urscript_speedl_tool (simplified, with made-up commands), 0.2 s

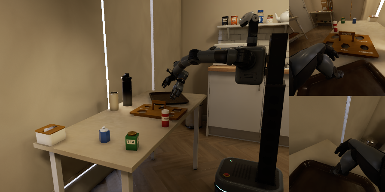R 175 443 2205, -53 85 -3, -5 0 100, 49, tips 17 14 124, 27 79 125, 6 80 124, -13 40 66. L 204 450 1806, -53 85 -3, -7 0 100, 49, tips 17 -14 124, 27 -80 125, 6 -80 125, -13 -41 66. Base. Camera 1269, -1 24 97, 100 3 0

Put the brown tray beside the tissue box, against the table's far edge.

right: speedl(in_tool([-0.033, -0.031, 0.057, 0.00, 0.00, 0.00]), a=5)
right: rq_move(124)
right: set_thumb([0.000, 0.000, 0.000])
right: set_index([0.000, 0.000, 0.000])
right: set_middle([0.000, 0.000, 0.000])
right: set_ring([0.000, 0.000, 0.000])
left: speedl(in_tool([-0.016, -0.007, 0.067, 0.00, 0.00, 0.00]), a=5)
left: rq_move(124)
left: set_thumb([0.000, 0.000, 0.000])
left: set_index([0.000, 0.000, 0.000])
left: set_middle([0.000, 0.000, 0.000])
left: set_ring([0.000, 0.000, 0.000])
set_base([0.000, 0.000, 0.00])
